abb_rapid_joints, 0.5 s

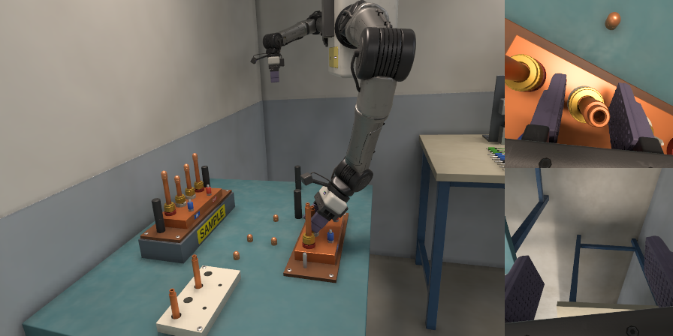R joints 5 102 -13 138 -87 76 -135, 308 -399 413, 0 0 -100, 0 -100 0, 94. L joints 34 80 -117 111 -48 -46 -43, 220 469 76, 65 3 -76, 6 -100 1, 41. Torso joints 589. Base. Camera 291 1345 519, 9 -95 -30, -99 -7 -8
T_ROB_R: MoveAbsJ [5.1,102.3,-12.5,137.6,-87.0,76.1,-134.6], vmax, fine, tool0;
T_ROB_R: g_MoveTo 94.0;
T_ROB_L: MoveAbsJ [34.5,80.2,-117.3,111.3,-47.9,-46.4,-43.3], vmax, fine, tool0;
T_ROB_L: g_MoveTo 40.8;
Set_torso [589.3];
Set_base [0.0,0.0,0.0];

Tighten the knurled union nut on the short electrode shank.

T_ROB_R: MoveAbsJ [5.1,102.3,-12.5,137.6,-86.9,76.1,-134.6], vmax, fine, tool0;
T_ROB_L: MoveAbsJ [33.5,70.1,-105.9,116.3,4.5,-82.1,-23.6], vmax, fine, tool0;
Set_base [0.0,-0.1,0.0];
